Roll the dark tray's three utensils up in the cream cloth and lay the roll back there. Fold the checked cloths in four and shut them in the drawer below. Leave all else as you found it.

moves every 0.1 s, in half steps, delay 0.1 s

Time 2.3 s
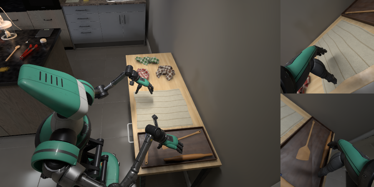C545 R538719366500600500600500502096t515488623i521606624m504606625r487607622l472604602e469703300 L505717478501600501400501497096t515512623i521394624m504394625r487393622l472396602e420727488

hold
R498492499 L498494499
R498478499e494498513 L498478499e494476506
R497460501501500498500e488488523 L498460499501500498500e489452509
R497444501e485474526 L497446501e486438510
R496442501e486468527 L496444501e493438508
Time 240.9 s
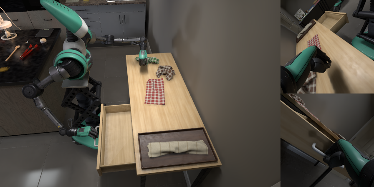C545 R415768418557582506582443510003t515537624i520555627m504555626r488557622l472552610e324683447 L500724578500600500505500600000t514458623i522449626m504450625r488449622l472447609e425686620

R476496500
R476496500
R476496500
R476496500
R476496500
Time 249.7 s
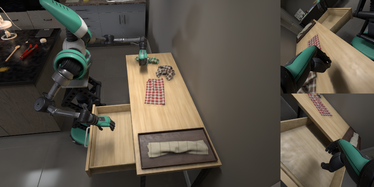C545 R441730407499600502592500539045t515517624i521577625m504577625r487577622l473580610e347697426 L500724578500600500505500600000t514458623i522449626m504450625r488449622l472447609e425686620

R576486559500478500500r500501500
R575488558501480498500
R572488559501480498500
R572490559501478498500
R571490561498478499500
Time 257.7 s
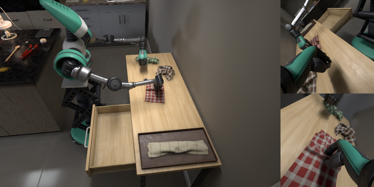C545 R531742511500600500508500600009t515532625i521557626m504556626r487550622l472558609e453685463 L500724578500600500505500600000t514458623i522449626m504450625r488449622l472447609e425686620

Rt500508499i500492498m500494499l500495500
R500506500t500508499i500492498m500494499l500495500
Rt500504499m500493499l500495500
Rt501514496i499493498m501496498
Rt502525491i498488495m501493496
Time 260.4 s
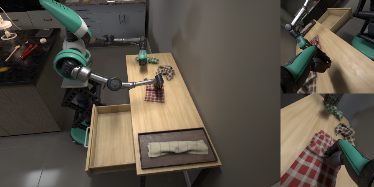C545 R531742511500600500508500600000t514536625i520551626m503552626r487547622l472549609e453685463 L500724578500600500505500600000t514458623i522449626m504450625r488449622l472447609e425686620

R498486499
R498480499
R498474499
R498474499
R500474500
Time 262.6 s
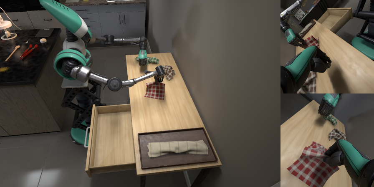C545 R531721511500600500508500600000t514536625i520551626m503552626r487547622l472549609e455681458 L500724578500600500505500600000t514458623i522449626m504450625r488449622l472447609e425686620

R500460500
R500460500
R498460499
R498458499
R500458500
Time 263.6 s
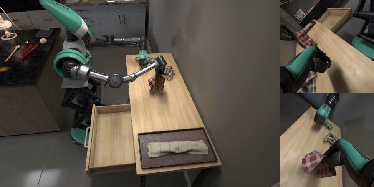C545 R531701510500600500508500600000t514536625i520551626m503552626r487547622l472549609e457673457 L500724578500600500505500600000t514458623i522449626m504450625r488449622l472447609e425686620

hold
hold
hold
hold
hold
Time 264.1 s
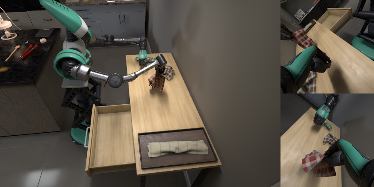C545 R531700511500600500508500600000t514536625i520551626m503552626r487547622l472549609e458672457 L500724578500600500505500600000t514458623i522449626m504450625r488449622l472447609e425686620

hold
hold
hold
hold
hold
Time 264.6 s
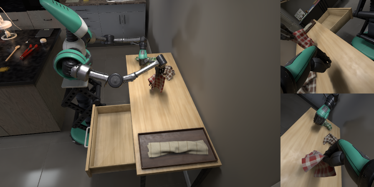C545 R531700511500600500508500600000t514536625i520551626m503552626r487547622l472549609e458672457 L500724578500600500505500600000t514458623i522449626m504450625r488449622l472447609e425686620

hold
hold
hold
hold
hold
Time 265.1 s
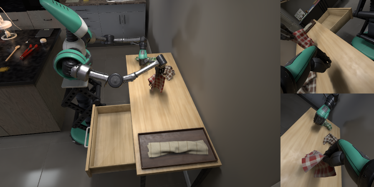C545 R531700511500600500508500600000t514536625i520551626m503552626r487547622l472549609e458672457 L500724578500600500505500600000t514458623i522449626m504450625r488449622l472447609e425686620

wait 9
E499500
E483500
E455500
E424500
E405500
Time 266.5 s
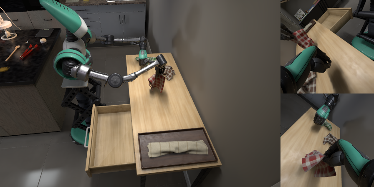C545 R531700511500600500508500600000t514536625i520551626m503552626r487547622l472549609e458672457 L500724578500600500505500600000t514458623i522449626m504450625r488449622l472447609e425686620

E407500
E432500
hold
hold
hold
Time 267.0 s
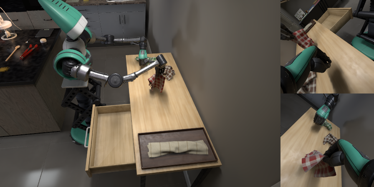C545 R531700511500600500508500600000t514536625i520551626m503552626r487547622l472549609e458672457 L500724578500600500505500600000t514458623i522449626m504450625r488449622l472447609e425686620

hold
hold
hold
R482498491
R461498480
R440498467500498500500e469546444
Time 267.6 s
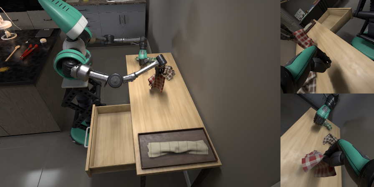C545 R530700510500600500508500600000t514536625i520551626m503552626r487547622l472549609e457673456 L500724578500600500505500600000t514458623i522449626m504450625r488449622l472447609e425686620

R426496460498498500500
R420498456498496502500
R422498454498496502500
R426498456498496502500
R428498454
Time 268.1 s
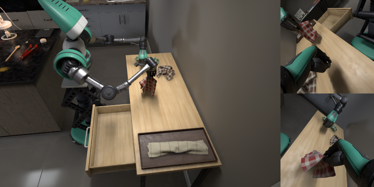C545 R512700500501600499506501600000t514536625i520551626m503552626r487547622l472549609e447684439 L500724578500600500505500600000t514458623i522449626m504450625r488449622l472447609e425685620

R428498454498496502500
R429498452498496502500
R433498451498496502500
R437498449e447504451
R439498449498498502500
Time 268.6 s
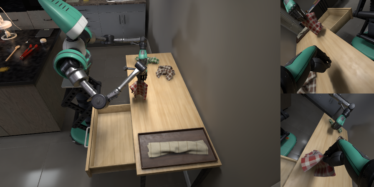C545 R494699487501600497504503600000t515536625i520551626m503552626r487547622l472549609e435687423 L500724578500600500505500600000t514458623i522449626m504450625r488449622l472447609e425685620

R441500449498496502500
R445500449498496502500
R447498447498496502500
R451498446
R453500446498498500500
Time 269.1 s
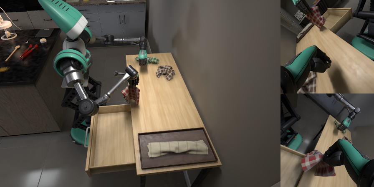C545 R480699474500600496501504600000t515536625i520551626m503552626r487547622l472549609e420684410 L500724578500600500505500600000t514458623i522449626m504450625r488449622l472447609e425685620

R457500446498496500500e442474465
R461500446e447480475
R465500446498496502500e451492482
R467498444496498502500e456506492
R469500444496498502500
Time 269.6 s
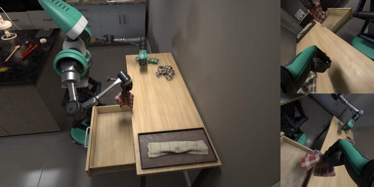C545 R470699461501600495499505600000t515536625i520551626m503552626r487547622l472549609e405679401 L500724578500600500505500600000t514458623i522449626m504450625r488449622l472447609e425685620

R473500443496496500500
R479502443e470510500
R483500443498498502500e472496495
R487500443498498502500e474486491
R489500442496496500500e476482491
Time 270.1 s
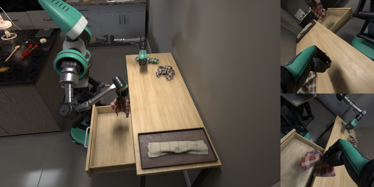C545 R463699445501600493496507600000t515536625i520551626m503552626r487547622l472549609e396682401 L500724578500600500505500600000t514458623i522449626m504450625r488449622l472447609e425686620

R493506440494496500500e477478489
R495510438494498500500e480480491
R495518436494498500500e480482493
R495522436494498500500e480488495
R495526434494498500500e482490497
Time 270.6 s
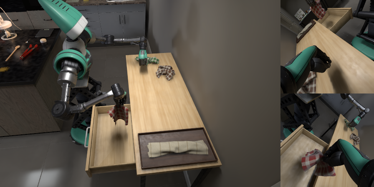C545 R462701429501599489494511599000t515536625i520551626m503552626r487547622l472549609e390678399 L500724578500600500505500600000t514458623i522449626m504450625r488449622l472447609e425686620

R495532432492498500500e484490497
R495534432492496500500e486488497
R495536434494496500500
R497538434494498500500
R497540434494498500500
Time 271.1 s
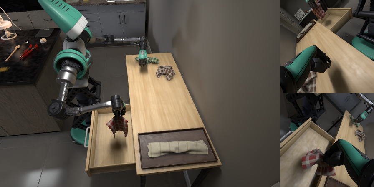C545 R461710412501599484491516598000t515537625i520551626m503552626r487547622l472549609e386676398 L500724578500600500505500600000t514458623i522449626m504450625r488449622l472447609e425685620

R499540438494498498500
R499538440494498498500
R499538442494498500500
R501538442494498500500
R503542444494500498500
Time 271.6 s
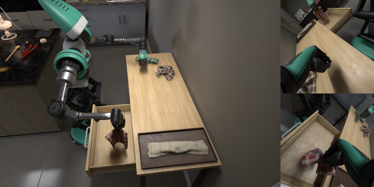C545 R461720395502598480490520597000t515537625i520551626m503552626r487547622l472549609e386675398 L500724578500600500505500600000t514458623i522449626m504450625r488449622l472447609e425685620

R503544444494500498500
R505544446494500500500
R505544450
R506536460496500498500
R505526472496500498500
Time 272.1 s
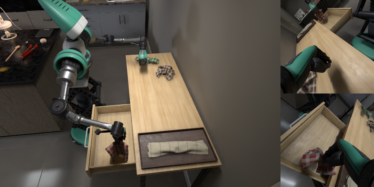C545 R462731381502597476490524597000t515537625i520551626m503552626r487547622l472549609e391672397 L500724578500600500505500600000t514458623i522449626m504450625r488449622l472447609e425685620

R501512486
hold
R500500500
hold
hold
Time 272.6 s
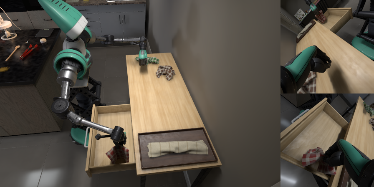C545 R463735377503597475490526596000t515537625i520551626m503552626r487547622l472549609e392671397 L500724578500600500505500600000t514458623i522449626m504450625r488449622l472447609e425685620

hold
hold
R500498502
hold
hold
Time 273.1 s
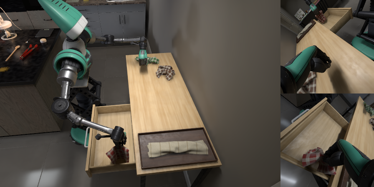C545 R463735377503597474490526596000t515537625i520551626m503552626r487547622l472549609e393671397 L500724578500600500505500600000t514458623i522449626m504450625r488449622l472447609e425685620

hold
hold
hold
hold
hold
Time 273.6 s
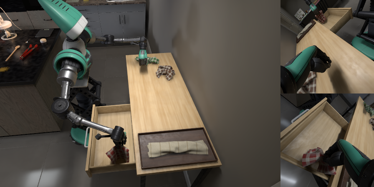C545 R463735377503597474490526596000t515537625i520551626m503552626r487547622l472549609e393671397 L500724578500600500505500600000t514458623i522449626m504450625r488449622l472447609e425685620

hold
hold
hold
hold
R498506504
R496514508498500500500
